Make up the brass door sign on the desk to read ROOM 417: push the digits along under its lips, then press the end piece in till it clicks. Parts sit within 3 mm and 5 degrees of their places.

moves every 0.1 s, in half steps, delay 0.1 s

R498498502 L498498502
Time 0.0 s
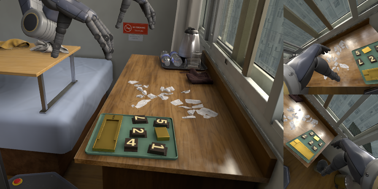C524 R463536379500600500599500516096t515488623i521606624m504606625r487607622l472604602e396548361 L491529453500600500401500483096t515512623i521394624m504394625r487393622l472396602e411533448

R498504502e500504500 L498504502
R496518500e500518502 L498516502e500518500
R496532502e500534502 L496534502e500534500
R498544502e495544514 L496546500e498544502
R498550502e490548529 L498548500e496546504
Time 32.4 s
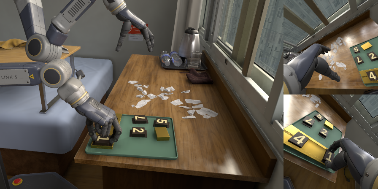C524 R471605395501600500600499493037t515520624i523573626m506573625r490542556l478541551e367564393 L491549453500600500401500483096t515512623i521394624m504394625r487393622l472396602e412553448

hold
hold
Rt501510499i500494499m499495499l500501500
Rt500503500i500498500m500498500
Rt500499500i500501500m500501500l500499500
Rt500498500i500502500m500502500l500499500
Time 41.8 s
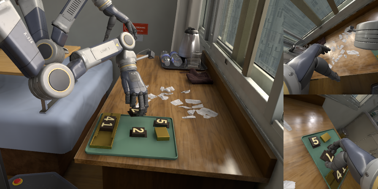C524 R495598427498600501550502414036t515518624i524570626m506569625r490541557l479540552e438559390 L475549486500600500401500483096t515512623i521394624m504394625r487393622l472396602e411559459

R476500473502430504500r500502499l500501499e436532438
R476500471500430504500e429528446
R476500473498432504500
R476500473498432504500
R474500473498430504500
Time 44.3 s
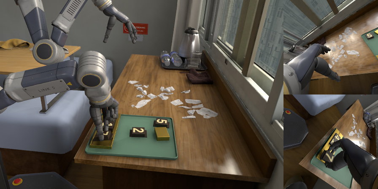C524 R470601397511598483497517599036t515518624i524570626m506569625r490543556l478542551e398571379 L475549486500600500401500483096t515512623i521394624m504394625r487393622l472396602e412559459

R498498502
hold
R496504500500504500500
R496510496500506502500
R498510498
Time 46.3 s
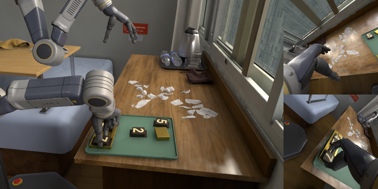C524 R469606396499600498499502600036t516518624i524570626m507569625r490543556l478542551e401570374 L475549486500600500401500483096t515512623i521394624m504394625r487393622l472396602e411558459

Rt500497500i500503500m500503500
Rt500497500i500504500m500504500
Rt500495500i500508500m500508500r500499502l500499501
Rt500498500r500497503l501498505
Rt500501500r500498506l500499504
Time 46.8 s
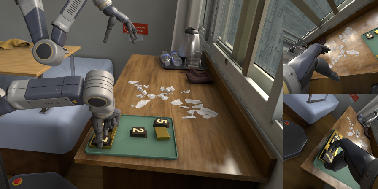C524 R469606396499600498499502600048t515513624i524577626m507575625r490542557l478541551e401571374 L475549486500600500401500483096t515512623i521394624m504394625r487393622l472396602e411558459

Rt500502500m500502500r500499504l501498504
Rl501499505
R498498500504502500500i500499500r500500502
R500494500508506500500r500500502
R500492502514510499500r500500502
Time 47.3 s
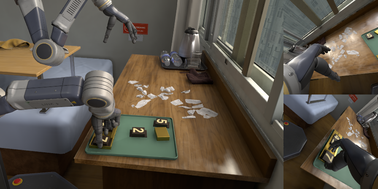C524 R469605396499600500500500600050t515514624i524579626m507579625r490541562l479539559e400571375 L475549486500600500401500483096t515512623i521394624m504394625r487393622l472396602e411558459

R498492506518510497500r500500502
R499494512520506497500r500500502
R499494522520502499500r500500502
R500496528516502499500
R500498536508500500500t500504500
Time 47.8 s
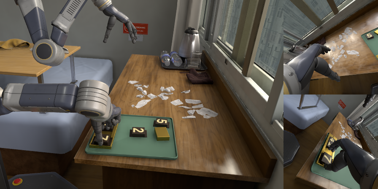C524 R470603400501599517506483598054t515509624i524579626m507579625r490541565l479539559e399571377 L475549486500600500401500483096t515512623i521394624m504394625r487393622l472396602e411558459

R498502538t500508500
R500502532t500510500
R499502520t500511500
Rt500512499
Rt500511499
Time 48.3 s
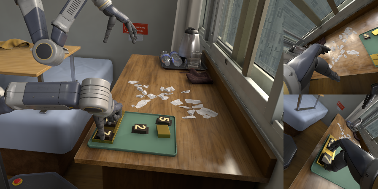C524 R470603406501598518506482598054t515510625i524579626m507579625r490541565l479539559e398571378 L475549486500600500401500483096t515512623i521394624m504394625r487393622l472396602e411558459

Rt500512499
Rt500510499
hold
hold
R498498502502502500500
R498494502502504500500
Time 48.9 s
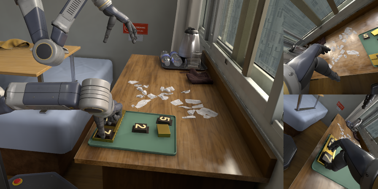C524 R470603406501598519506481598048t515516624i524579626m507579625r490541565l479539559e398571378 L475549486500600500401500483096t515512623i521394624m504394625r487393622l472396602e411558459

R500496508500508500500t500501500
R501498516500510500500t500495501
R501502524500508500500t500493501
R501504526t500494501
R501502526t500496500
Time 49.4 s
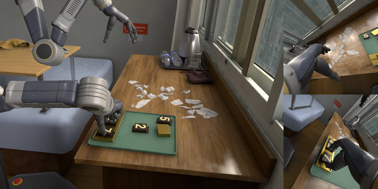C524 R471603409502598519513481597046t515518624i524579626m507579625r490541565l479539559e396571380 L475549486500600500401500483096t515512623i521394624m504394625r487393622l472396602e411558459

R501500526t500499500
R501498522
R501498516
hold
R498500502
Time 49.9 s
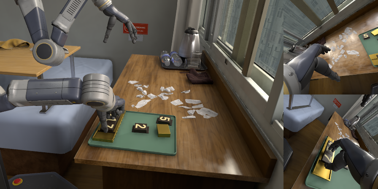C524 R472603415502598519513481597049t515514624i524579626m507579625r490541565l479539559e396571380 L475549486500600500401500483096t515512623i521394624m504394625r487393622l472396602e411558459

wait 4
Rt500501500
R498500502
hold
Rt500502500
hold
hold
R495500490504500498500
R495502478508500498500
R494502472508500500500
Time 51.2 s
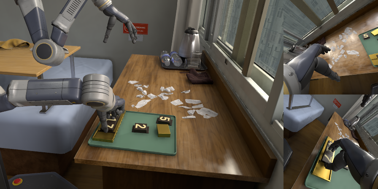C524 R472604415503598520513480597049t515515625i524579626m507579625r490541565l479539559e396571381 L475549486500600500401500483096t515512623i521394624m504394625r487393622l472396602e411558459

R494502468506500500500t500499500
R496500468
R494500468
R496500468
R496500470
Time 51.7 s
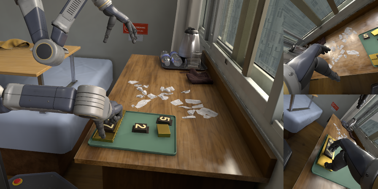C524 R471604407504597525513475596048t515516624i524579626m507579625r490541565l479539559e395571382 L475549486500600500401500483096t515512623i521394624m504394625r487393622l472396602e411558459

R496500472
R495500474t500498500
R495500484
Rt500495500
Rt500493500
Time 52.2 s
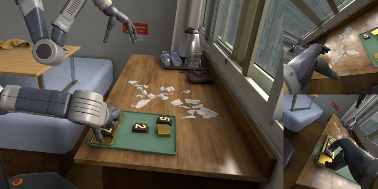C524 R470604400504597525513475596044t515519624i524579626m507579625r490541565l479539559e396571381 L475549486500600500401500483096t515512623i521394624m504394625r487393622l472396602e411558459

Rt500492500
R500498500t500488500i500503499m500503500
R500488508t500478500i500511500m500511500
R503478516t500472499i500514500m500514500
R513474521498500500500t500474498
R529478524496496500500t500492499
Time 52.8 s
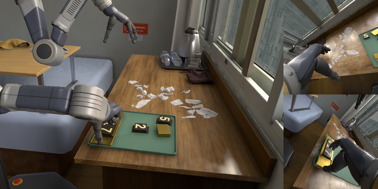C524 R471601402503597524513475596078t515497624i524590626m507590625r490541565l479539559e397571380 L475549486500600500401500483096t515512623i521394624m504394625r487393622l472396602e411558459

R554488525492494500500t500505501
R575496524488492501500t500510502
R588502525486490501500e600470428
R592502527486490501500
R592502525486490499500
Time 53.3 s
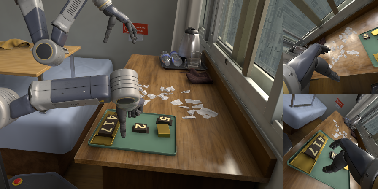C524 R489600408500599514506486599078t515500625i524593626m507593625r490541565l479539559e414567365 L475549486500600500401500483096t515512623i521394624m504394625r487393622l472396602e411559459

R590502525488490499500
R588502525488492499500
R579500523488492497500
R559500519490494497500
R539498512494496498500
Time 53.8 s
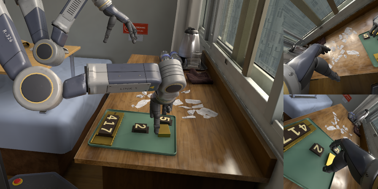C524 R513601414500600502497498600077t515500625i524593626m507593625r490541565l479539559e443553363 L475549486500600500401500483096t515512623i521394624m504394625r487393622l472396602e411559459

R518498505
hold
hold
hold
hold
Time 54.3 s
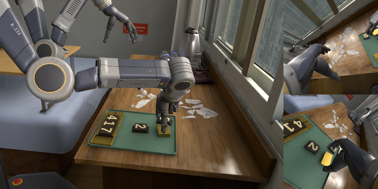C524 R517601415500600500496500600077t515500625i524593626m507593625r490541565l479539559e449549366 L475549486500600500401500483096t515512623i521394624m504394625r487393622l472396602e411559459

R500512498t500504500i500497500m500495500
R504524498
R502524498i500496500m500495500
R500516500t500503500i500496500m500495500
R498510500t500504500m500495500
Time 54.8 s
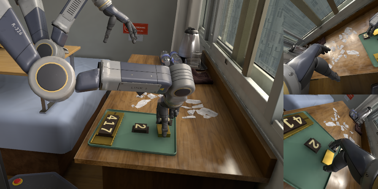C524 R517605414500600500496500600070t515504625i524589626m507588625r490541565l479539559e449548367 L475549486500600500401500483096t515512623i521394624m504394625r487393622l472396602e411559459

Ri500496500m500495500
Rt500503500i500496500m500495500
Rt500503500i500496500m500495500
Rt500504500i500496500m500495500
Ri500496500m500495500
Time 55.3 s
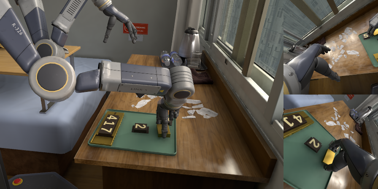C524 R518606414500600500496500600058t515509625i524583626m507580625r490541565l479539559e449549367 L475549486500600500401500483096t515512623i521394624m504394625r487393622l472396602e411559459

Rt500499500i500495500m499500500
Ri500495500m500501500
Ri500495500m500501500
Rt500503500i500499500m500498500
Rt500510499i499498499m500495499r500500499l500501499
Rt501516499i499495499m500493498r500500497l500500497
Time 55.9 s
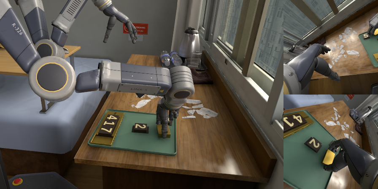C524 R518606414500600500496500600056t515508625i524578626m506579625r490541565l479539559e449549367 L475549486500600500401500483096t515512623i521394624m504394625r487393622l472396602e411559459

Rt501516499i499493499m500493498l501500497
Rt501515499i499491499m500491498r500500497l501500497
Rr500500497l501501497
hold
Rt501516499r500500497l500500498
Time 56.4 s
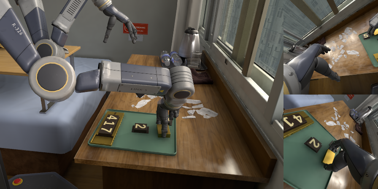C524 R518606414500600500496500600053t515510624i524578625m506578625r490540561l479540555e449549367 L475549486500600500401500483096t515512623i521394624m504394625r487393622l472396602e411559459

Rr500501497l500500498
hold
Re497506514
Ri500492499r499501498l500501499e495512524
R496498502498500500500e496510526
Re497508524
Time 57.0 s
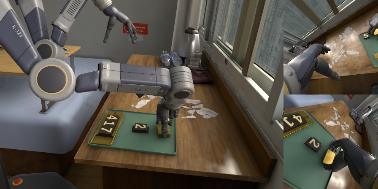C524 R518606414500600500496500600053t515510625i524578625m506578625r490541558l479540552e449550370 L475549486500600500401500483096t515512623i521394624m504394625r487393622l472396602e411559459

R498484500t500516498r500501499l500501499
R498468500e498502508
R494460498500506498500e490508501
R484462499502512498500
R471472492502526498500
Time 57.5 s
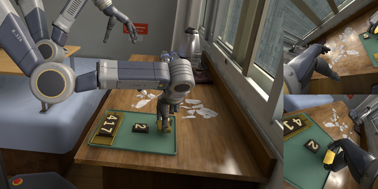C524 R517601414501600500498500600053t515510624i524578625m507578625r490543556l478542551e447552373 L475549486500600500401500483096t515512623i521394624m504394625r487393622l472396602e412559459

R459486488502540498500
R445496483502554496500
R437500482504564494500
R433498482502568492500
R431496480502568492500
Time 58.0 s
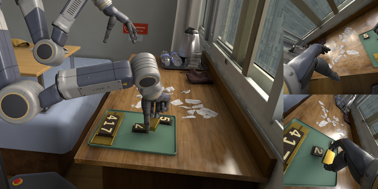C524 R505598410504600501539498592053t515510624i524578625m507578625r490543556l478542551e423566373 L475549486500600500401500483096t515512623i521394624m504394625r487393622l472396602e412559459

R431496480500570492500t502516499
R433498482500570494500
R433500482498568494500
R433500482496568494500
R433500482496568494500
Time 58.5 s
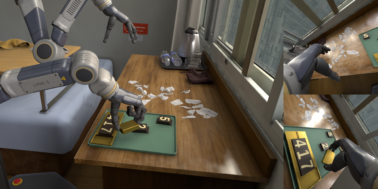C524 R487598404510599495587493548053t516510624i524578625m507577625r490543556l478542551e387571385 L475549486500600500401500483096t515512623i521394624m504394625r487393622l472396602e412559459

R435500484496566494500e410468533
R447500485496556496500
R459502488496544496500
R474510494498528498500
R488516497498514500500
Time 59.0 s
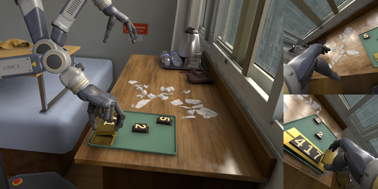C524 R472598399510599486599489495053t516510624i524578625m507577625r490543556l478542551e365563393 L475549486500600500401500483096t515512623i521394624m504394625r487393622l472396602e412559459

R496512498
hold
R498500500
hold
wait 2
R498504496502500500500
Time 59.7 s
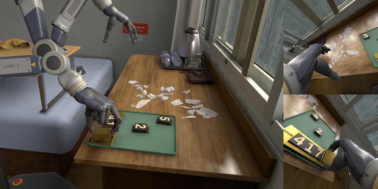C524 R470600399509598485599489489053t516510624i524578625m507577625r490543556l478542551e364562395 L475549486500600500401500483096t515512623i521394624m504394625r487393622l472396602e412559459

R498510494504500500500
R498512496
R498510498502500498500
R494506504
R492502506502500502500
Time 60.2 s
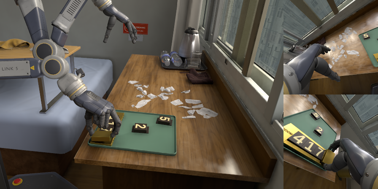C524 R470603398509599487599489489053t516510624i524578625m507577625r490543556l478542551e363561395 L475549486500600500401500483096t515512623i521394624m504394625r487393622l472396602e412559459

R496504500510500505500
R502506494519500509500
R504506494519498511500
R502504494517498509500t500516499m499493499
R500502496510500505500
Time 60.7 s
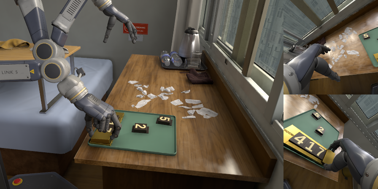C524 R470605398503600498599496488053t516510624i524578625m507577625r490543556l478542551e365563394 L475549486500600500401500483096t515512623i521394624m504394625r487393622l472396602e412559459

hold
hold
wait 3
R498500498
hold
hold
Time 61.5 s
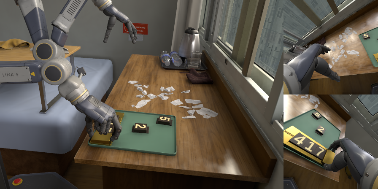C524 R470605398501600502599499488053t516510625i524578625m506578625r490543556l478542551e366563394 L475549486500600500401500483096t515512623i521394624m504394625r487393622l472396602e412559459

Rt500520498i499490499m500491498
R498502498t501534493i498484497m500484496r500500501l500500501
R498504498t502544488i498478495m500479493
R498506500
R500512500t502545487i498477495m499478493r500501499l500500499
R500516498
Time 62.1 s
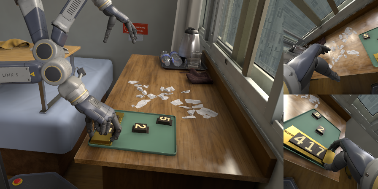C524 R470605398501600502599499488051t515511624i524577625m507577625r490543557l478542552e366563394 L475549486500600500401500483096t515512623i521394624m504394625r487393622l472396602e412559459

R498520498t503545487 L500500500
R498526498
R498528498
R496530498
hold
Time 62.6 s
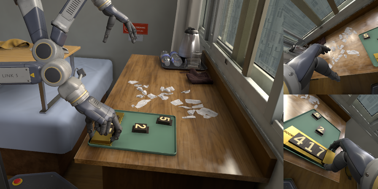C524 R470606398502600502599498488051t515509624i524576625m506576624r490543556l478542551e366563394 L475549486500600500401500483096t515512623i521394624m504394625r487393622l472396602e412558459

R496530498
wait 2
R496532498
R496534498
R496536498
R496538498
hold
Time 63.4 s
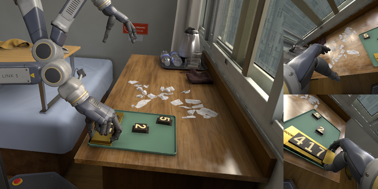C524 R470606398503600502599498488051t515509624i524575625m506575624r490543556l478542551e366563394 L474549486500600500401500483096t515512623i521394624m504394625r487393622l472396602e412559459

hold
R496524498t503541490i498482496m499483496
R496512498t503537493i498484497m499485497
R496506498t502534494i498485497m500486497
R496500498t502532494i498486497m500487497
R496498498t502530495i498487497
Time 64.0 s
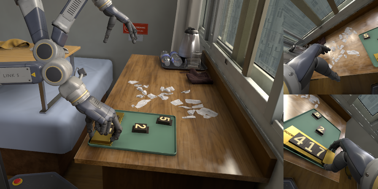C524 R470605398501600502599499488052t515509624i524576626m506576624r490543556l478542551e367564394 L475549486500600500401500483096t515512623i521394624m504394625r487393622l472396602e412559459

R496496498t501528495m499488497
Rt501527496
hold
Rt501526497i499487498m500488498
hold
Rt501520498i500491498m500491498
R500500500t500507499i500497499m500497499
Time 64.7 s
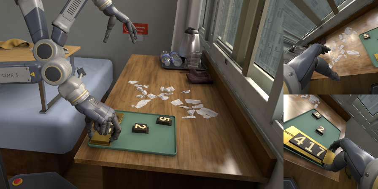C524 R470605398501600502599499488052t515509624i524576626m506576625r490543556l478542551e366563394 L475549486500600500401500483096t515512623i521394624m504394625r487393622l472396602e412558459

Rt500499500i500501500m500501500
R498500502t500498500i499502500m500502500
R498498502t500497500i499503500m500503500
R498488500t500497500i500504500m500504500
R496476498t500493500i500512500m500512500r500498503l501499504
R494460494t500496500r500499503l501499503
